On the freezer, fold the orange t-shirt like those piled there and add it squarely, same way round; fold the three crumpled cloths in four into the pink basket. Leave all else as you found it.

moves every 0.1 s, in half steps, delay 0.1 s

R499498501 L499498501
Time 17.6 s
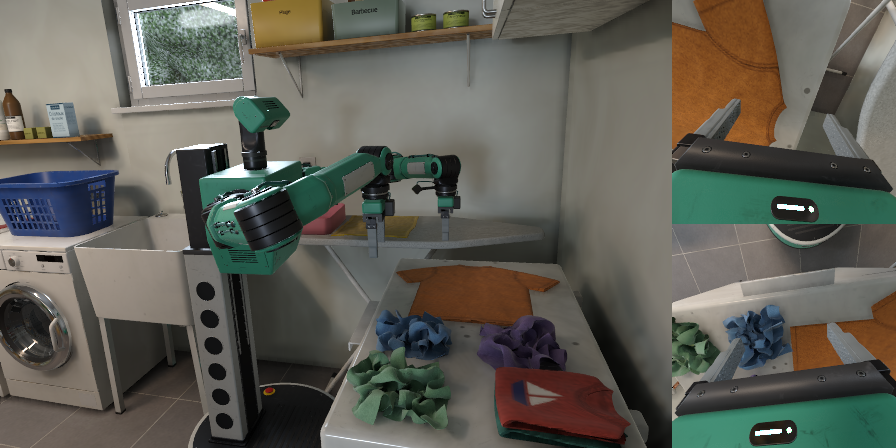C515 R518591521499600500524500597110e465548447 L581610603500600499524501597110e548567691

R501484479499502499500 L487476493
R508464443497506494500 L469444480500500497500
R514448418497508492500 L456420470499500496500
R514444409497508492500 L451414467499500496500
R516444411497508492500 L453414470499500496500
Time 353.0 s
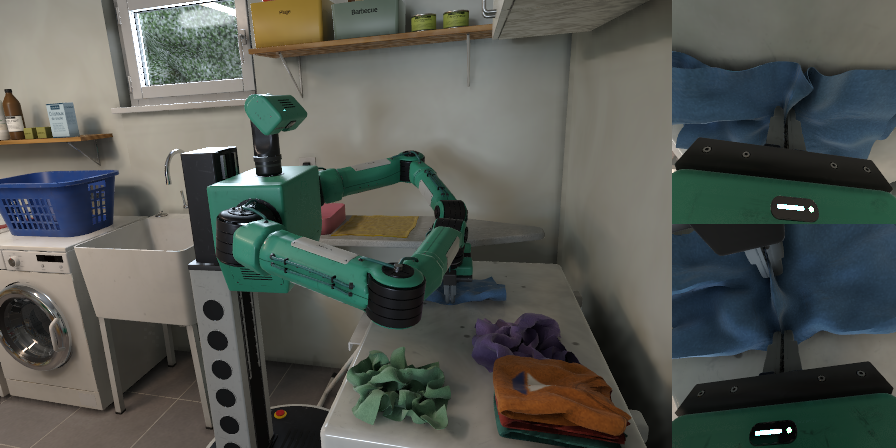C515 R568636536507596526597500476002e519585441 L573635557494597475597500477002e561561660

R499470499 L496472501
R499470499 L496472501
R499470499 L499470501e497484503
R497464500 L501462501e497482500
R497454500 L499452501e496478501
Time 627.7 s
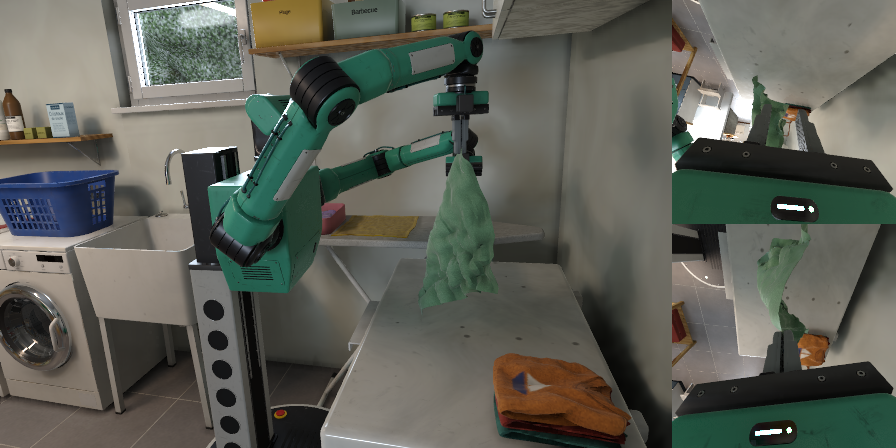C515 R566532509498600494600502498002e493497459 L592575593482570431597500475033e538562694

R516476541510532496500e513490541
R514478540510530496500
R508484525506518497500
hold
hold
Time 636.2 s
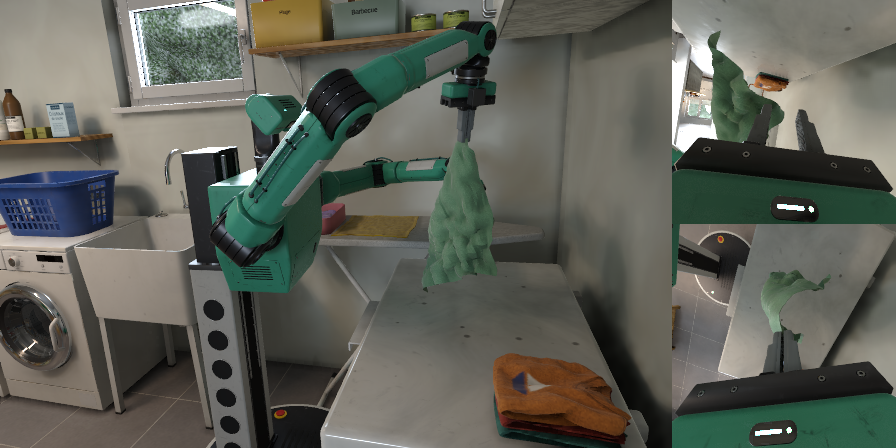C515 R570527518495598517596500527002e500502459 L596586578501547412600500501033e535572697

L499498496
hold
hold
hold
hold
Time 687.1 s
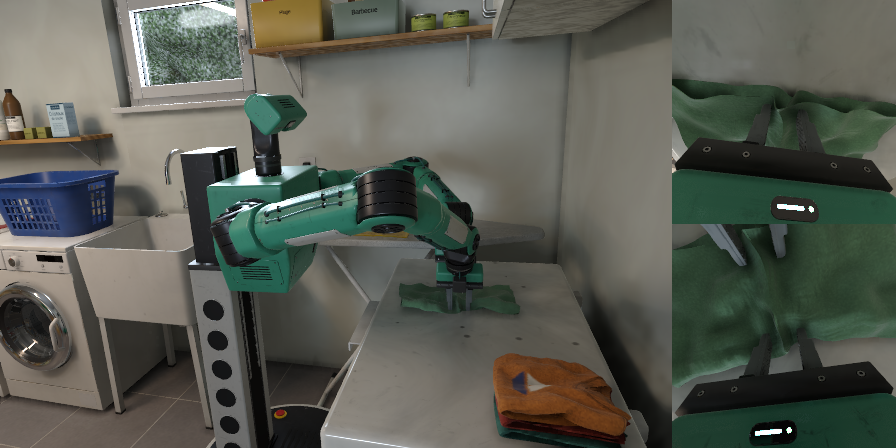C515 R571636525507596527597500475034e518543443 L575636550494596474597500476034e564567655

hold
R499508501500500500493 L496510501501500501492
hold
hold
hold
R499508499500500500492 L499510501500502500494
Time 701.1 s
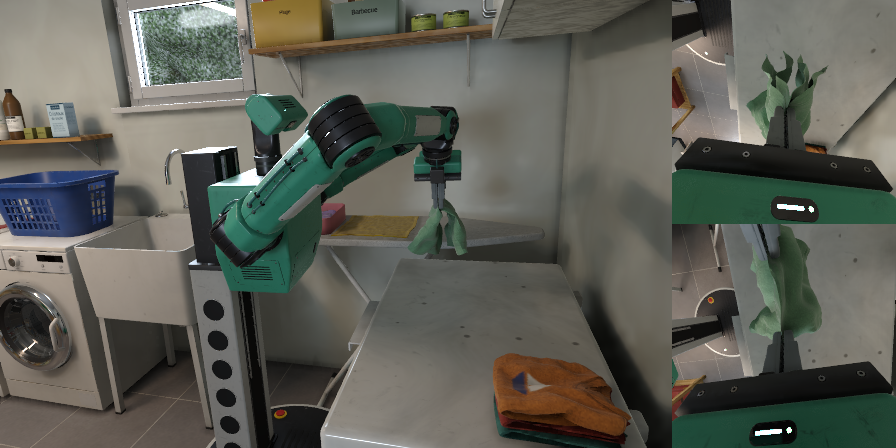C515 R559570535507596527597500475002e500513446 L566570560493597475597500475002e554537663

hold
B500500502
B500500507
B500500514
B500500521
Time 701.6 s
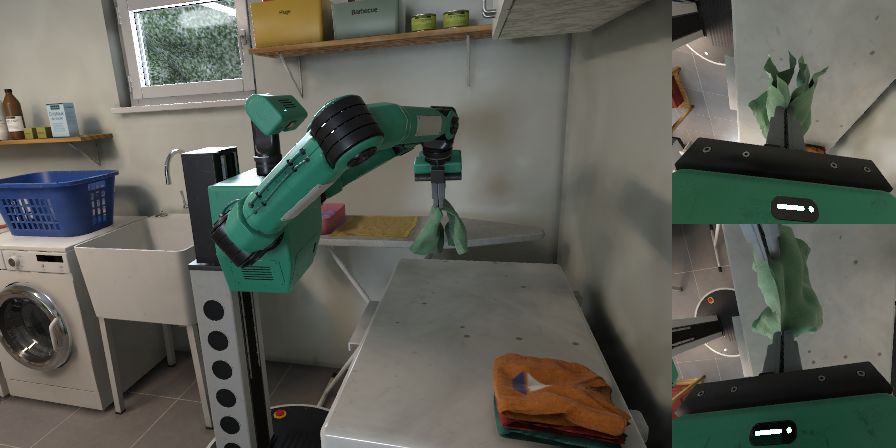C515 R560570536507596527597500476002e501513446 L566570561493597475597500476002e553537664

B500500528
B500500535
B500500542
B500500549
B500500555
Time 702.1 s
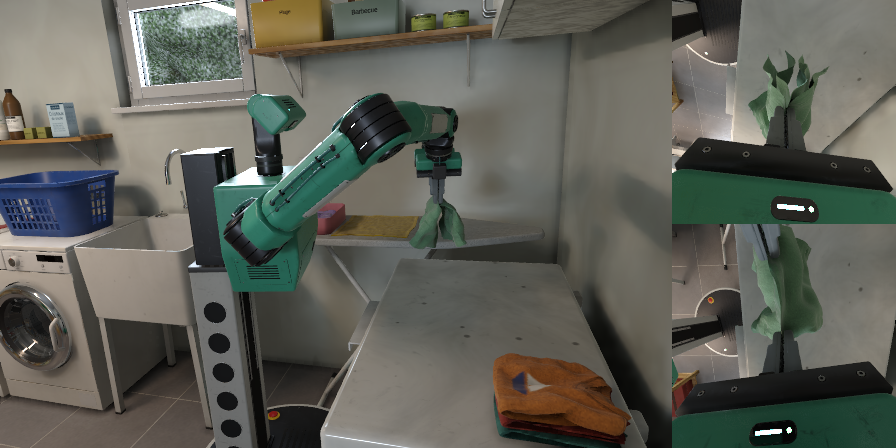C515 R563570551503596528599500488002e514513454 L566570577496597474599500488002e542537676

B500500560
B500500565
B500500570
B500500574
B500500578
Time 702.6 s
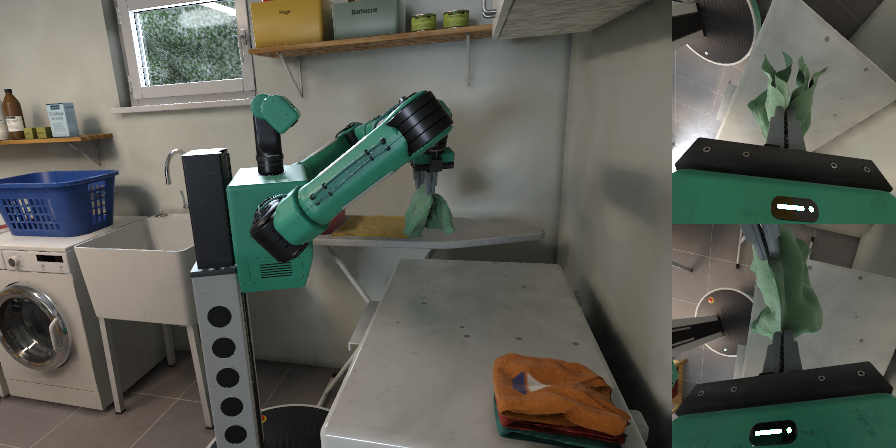C515 R562570580497596528599500512002e537513473 L559570606502597474599501511002e514537696

B500500581
B500500584
B500500586
B500500587
B500500587
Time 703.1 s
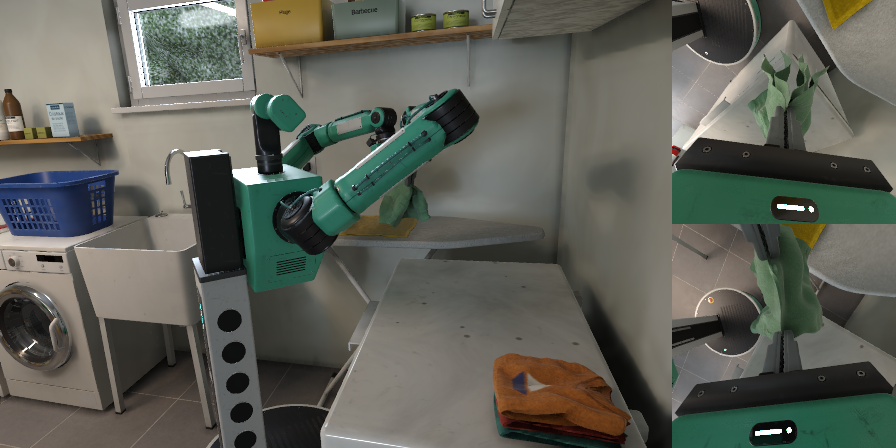C515 R552570617489596525591500541002e559513507 L541570641510597476591501540002e472537713

L497498497501498499500 B500500588
B500500588
B500500586
B500500584
B500500582
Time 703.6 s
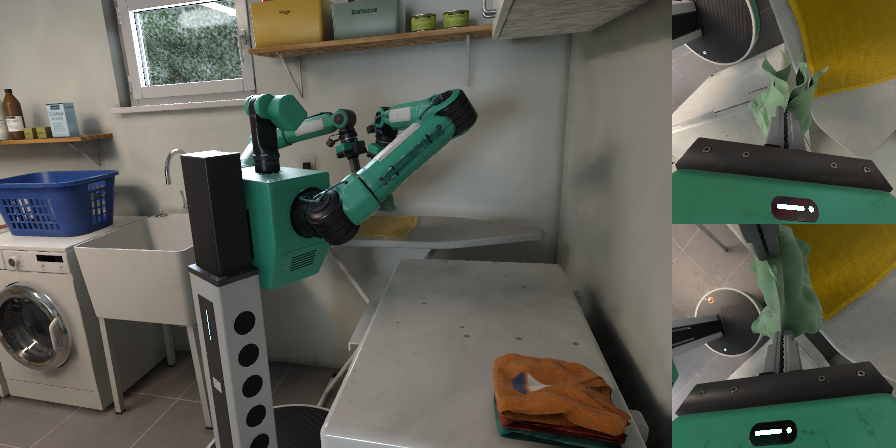C515 R530570650481596520574500567002e571513548 L512570669518597481574500568002e423537716

B500500580
B500500576
B500500572
B500500567
B500500562
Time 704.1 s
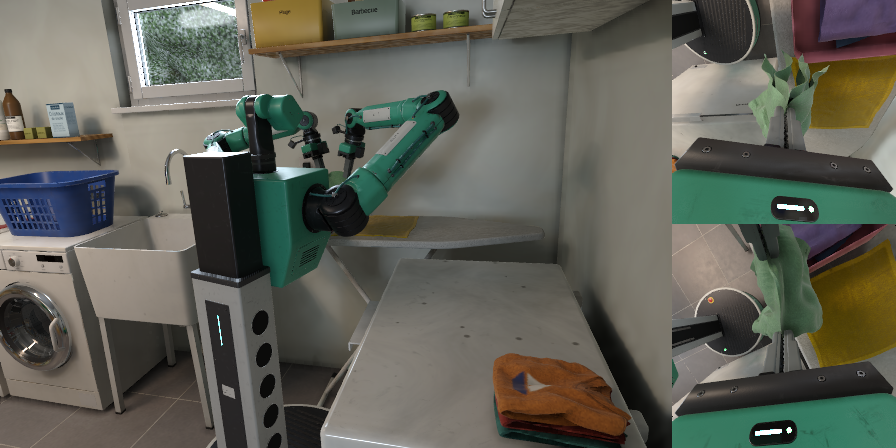C515 R502570672477596515552500585002e571513586 L480570686522597487552500585002e381537706

B500500557
B500500551
B500500545
B500500538
B500500532
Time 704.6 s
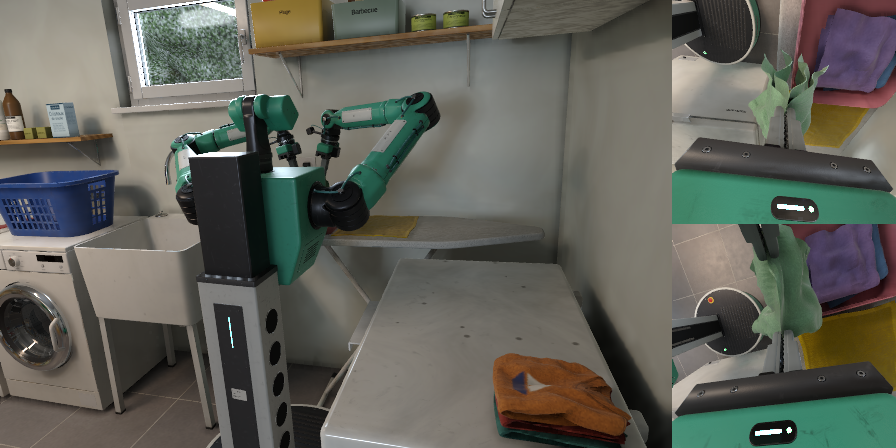C515 R481570682474596510535500594002e564513612 L457570692524597491535500594002e354537692

B500500525
B500500517
B500500510
hold
hold
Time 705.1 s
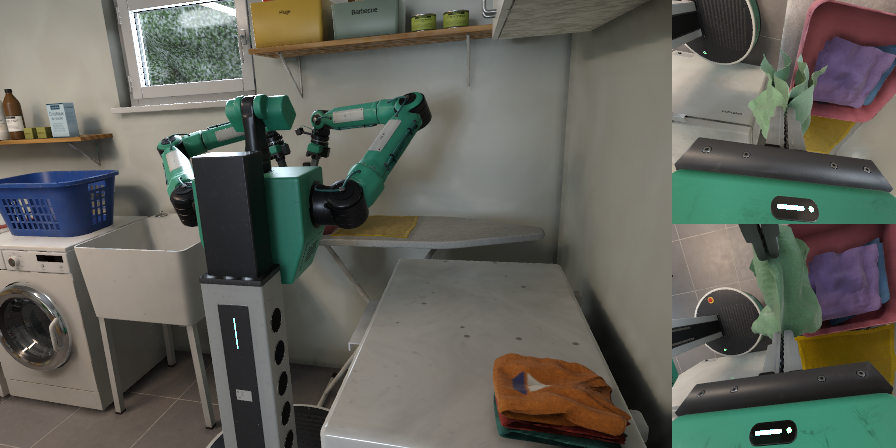C515 R473570685474596508529500596002e559513622 L448570693525597493529500596002e344537685

hold
hold
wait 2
R496508479 L496508479
R492518460 L492518460
R487524450 L487524450
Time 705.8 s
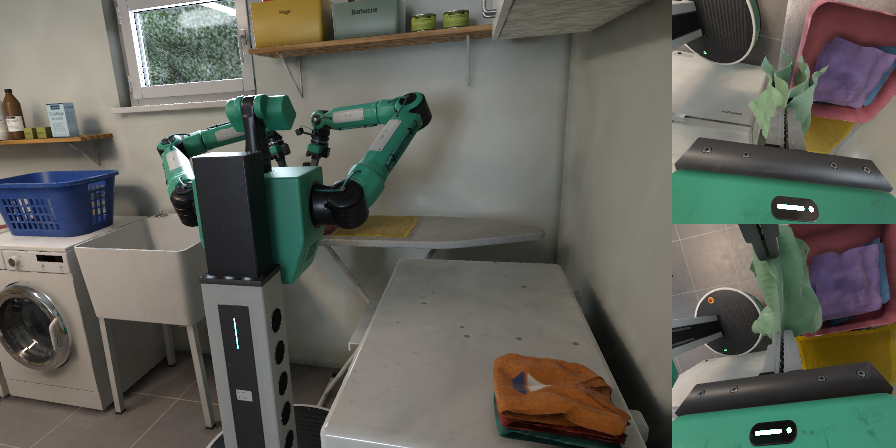C515 R473571684473596508529500596002e560513622 L448571691525597493529500596002e343537685

R487522450 L487522450
R487522450 L489524452
R489524455e503496492 L489524455e486504494
R493532470e501500499 L493530470e489506497
R497538486 L496536484
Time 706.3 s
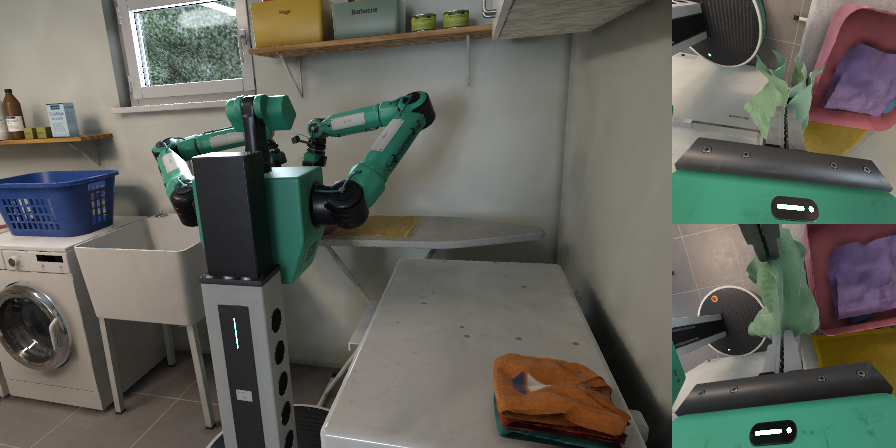C515 R469577672474596508529500596002e562512619 L445578679525597493529500596002e339539683

R499542493 L500542494
R499542496 L500542497
R500540494 L499542496
R500538497 L500538497
R504530516499500501500 L504530516499500501500
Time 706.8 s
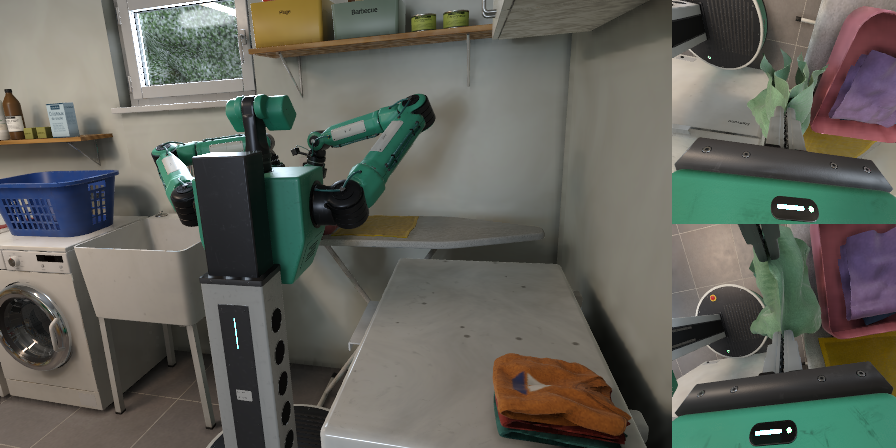C515 R469588670474596508529500596002e562514621 L444588678525597493529500596002e338544684

R511518540496500501500e497522523 L510518538496500501500e513512510
R516514552496500501500 L513514552496500501500e514512511
R516512552496500501500 L514512554497500500500e517510511
R513512550496500501500 L513512550497500500500
R513510550496500501500 L513510550496500501500
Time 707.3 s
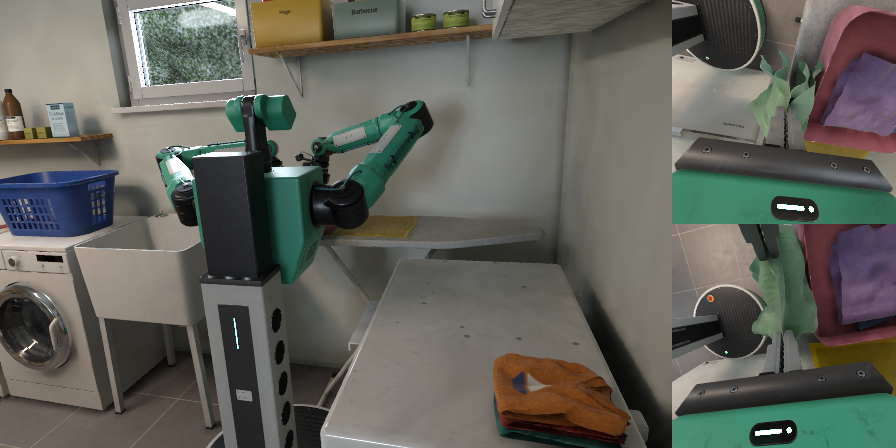C515 R471594680473596505529503596002e561520627 L446594687524596490529503596002e340547686

R513510550 L513510550
R514510551497500500500 L513510552497498503500
R516508555496500501500 L514508554496498501500
R516504558494500503500 L516504558494500503500e535508516
R516502558494500503500 L514502559494500503500e537504514
